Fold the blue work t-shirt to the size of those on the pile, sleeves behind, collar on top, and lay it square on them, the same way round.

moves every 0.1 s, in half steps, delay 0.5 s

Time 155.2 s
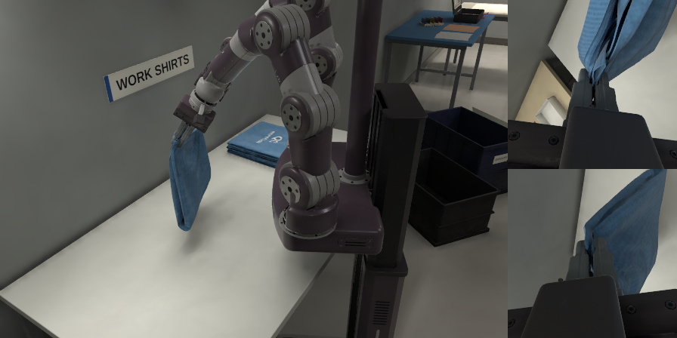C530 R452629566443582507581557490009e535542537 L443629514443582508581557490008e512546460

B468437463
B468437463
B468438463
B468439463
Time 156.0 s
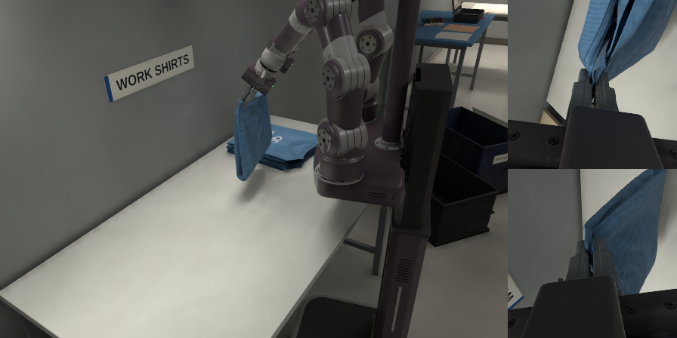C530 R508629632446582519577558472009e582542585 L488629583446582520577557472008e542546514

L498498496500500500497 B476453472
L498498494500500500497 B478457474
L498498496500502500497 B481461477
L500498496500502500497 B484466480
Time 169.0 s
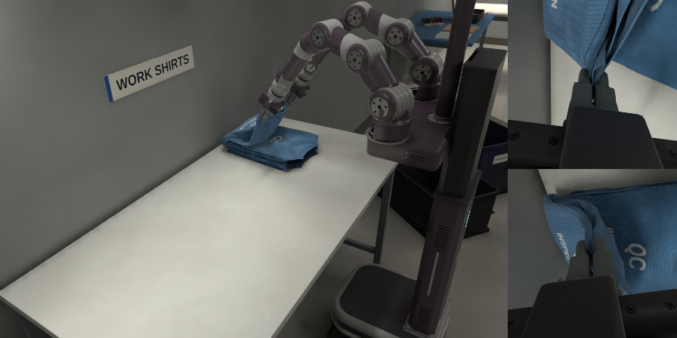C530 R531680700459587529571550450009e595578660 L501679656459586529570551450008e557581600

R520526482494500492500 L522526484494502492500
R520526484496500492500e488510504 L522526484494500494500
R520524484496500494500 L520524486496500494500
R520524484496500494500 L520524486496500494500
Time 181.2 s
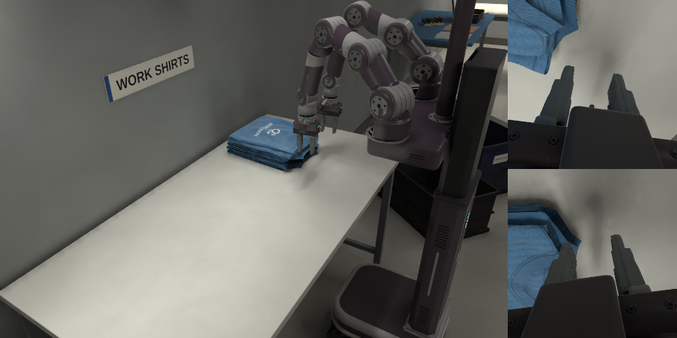C530 R574700670500600500591500460043e594578659 L544700626500600500590500456042e560580603

R508472498500472500500 L502470494500476500500
R508472498500470500500 L502470492498476500500
R508470500500468498500 L504470490498476500500
R510470500500468498500 L504470490500476500500
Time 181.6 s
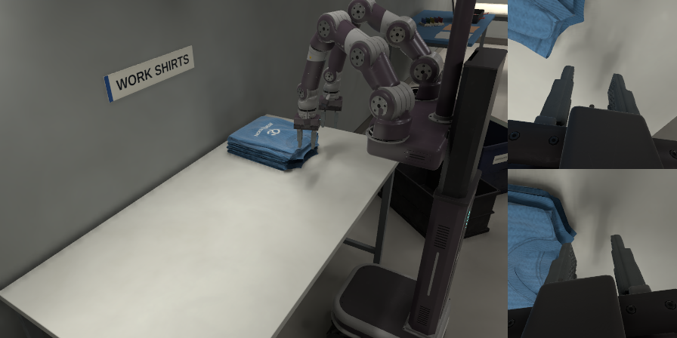C530 R575695670500600500597501477043e597573658 L544695625500600500595500470042e562575600

R510470500500470500500 L502472490500474500500
R510470500500470500500 L502472490500474500500
R510470500500468500500 L504472488500476500500
R510470500500468500500 L504472488500476500500
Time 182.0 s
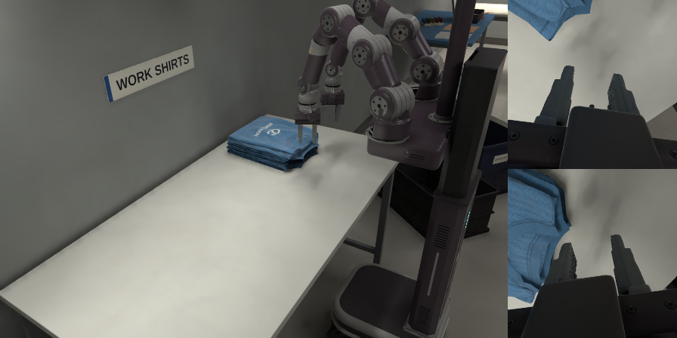C530 R576688670499600500600501502043e600568656 L545688623500600499599500490042e564570597

R512472500500470500500 L504470488500474500500
R512472500500470500500 L504472486500476500500
R512474500500470500500 L504474486500476500500
R512474500500470500500 L504474488500476500500
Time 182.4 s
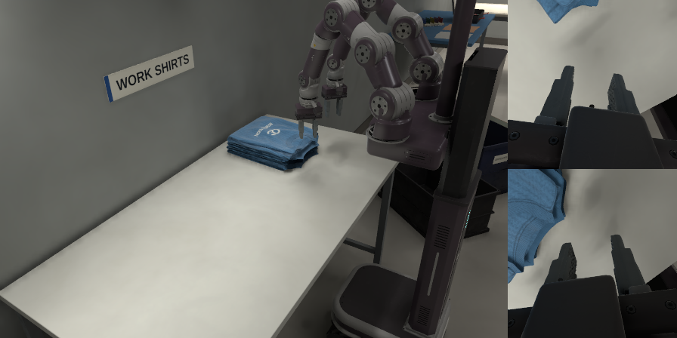C530 R578682671500600500596500527043e605563655 L545682621500600500600500510042e566565593

R514474500500470498500 L504474488500476500500
R514476500500472498500 L504476486500478500500
R514476502500474500500 L504478484498478498500
R514476502500474500500 L502478486498478500500
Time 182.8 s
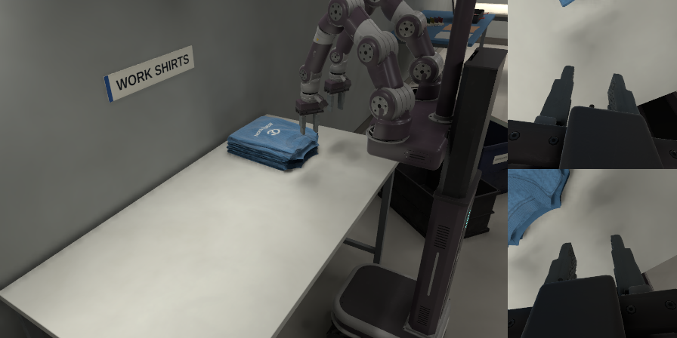C530 R581676671499600500587501549043e609558653 L546676619500600500596500528042e568560589

R512478500500474500500 L502478488500480500500
R514480500500476500500 L504478488500482500500
R512480500500478500500 L504480486500482500500
R512482500500480500500 L504482486500484500500
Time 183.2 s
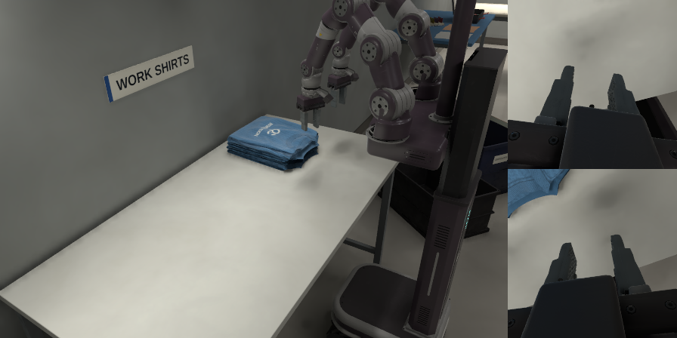C530 R583670671500600500574500567043e614555651 L547670616500600500589500545042e570556585

R512484500500482500500 L504484488500484500500
R510486500500482500500 L504486490500486500500
R510486500500484500500 L504488490500488500500
R510488500500486500500 L502488490500490500500
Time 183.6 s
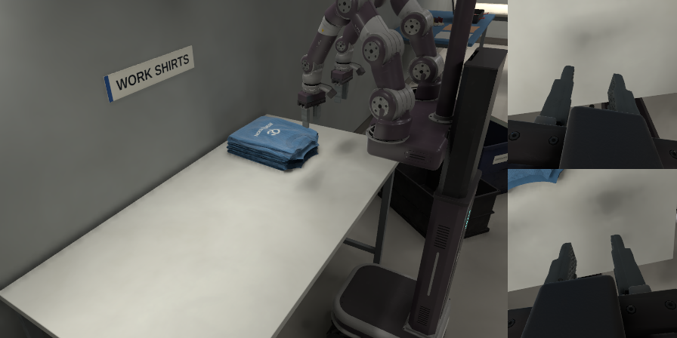C530 R586666672500600500561500579043e618552650 L547666614500600500582500557042e572553581

R508490500502488500500 L502488492500490500500
R506492500502492500500 L502492494500492500500
hold
hold
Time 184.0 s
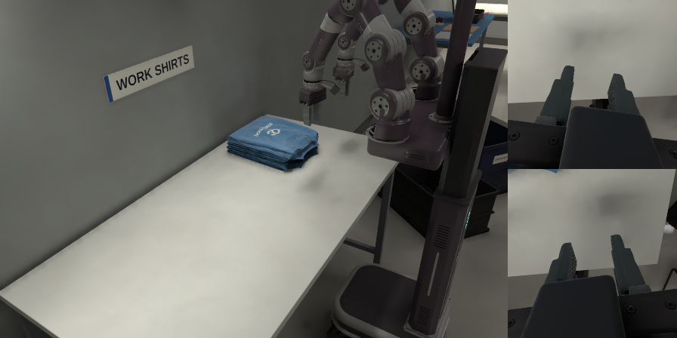C530 R588663672499600500547501588043e621550648 L548662611500600500574500568042e574551578

hold
R504494498500498502540 L502496496502504502540
R506490498502494504540 L504492492504508504540
R510488498502492508538 L506488490506512506540
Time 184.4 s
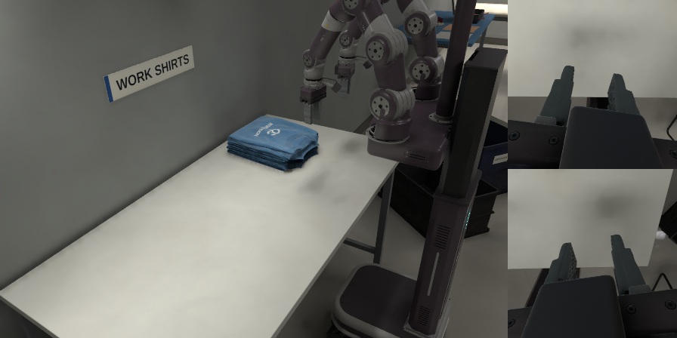C530 R590661672499600500540500592043e624549647 L548661610500600500569499572042e575550576

R512486498502490510500 L506486490508514506514
R510484500504490510500 L506486490508516506500
R510484498504490510500 L506486490508516508500
R510486498504490510500 L506484490508514508500
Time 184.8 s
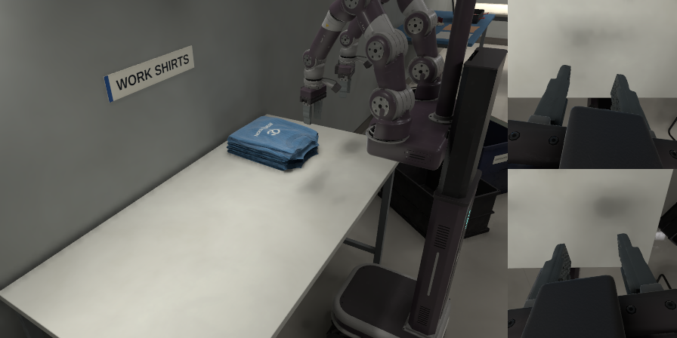C530 R590660673498600500539500592072e624548647 L548660610500600501570499571065e576550575

R510486500504490508500 L506486490508514508500
R510488500504490508500 L504488492506512506500
R506490498502494506500 L504490494504510504500
R504494498500498502500
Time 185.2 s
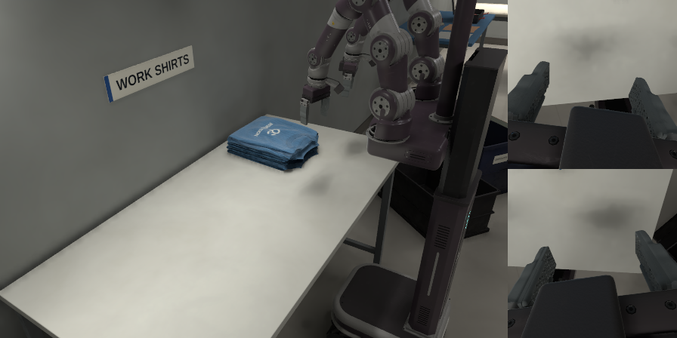C530 R592657673491600502532501595094e629546645 L549658608495600507578499562094e579547571

L500498498
hold
hold
hold
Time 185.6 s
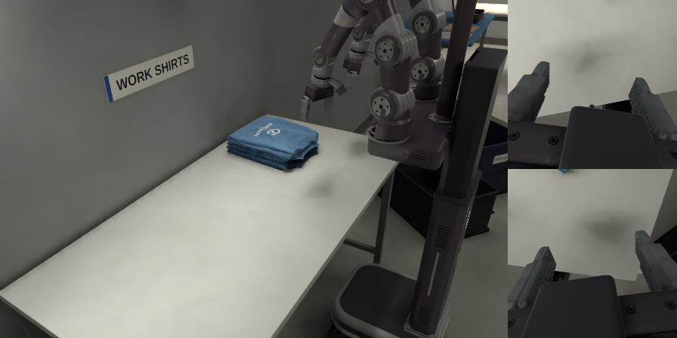C530 R594655673485599504525500597094e634544642 L549655606491599513583500555094e583545565

hold
hold
hold
hold
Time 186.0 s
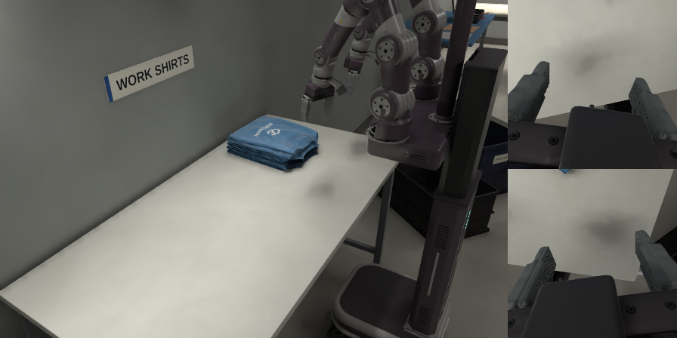C530 R594655673484599504524500597094e635544641 L550655606491599514585500553094e584544565

hold
hold
hold
hold
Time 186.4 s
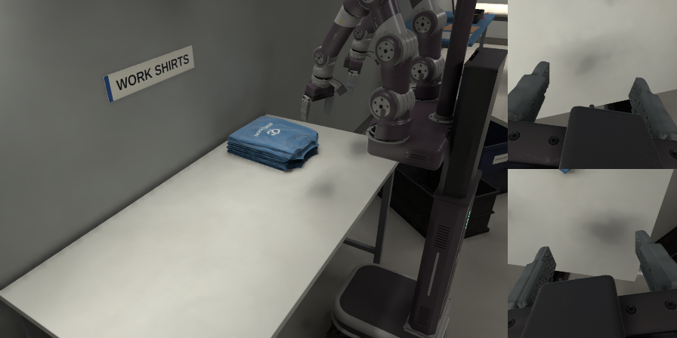C530 R594655673484599504524500597094e635544641 L550655606491599514585500553094e584545565

hold
hold
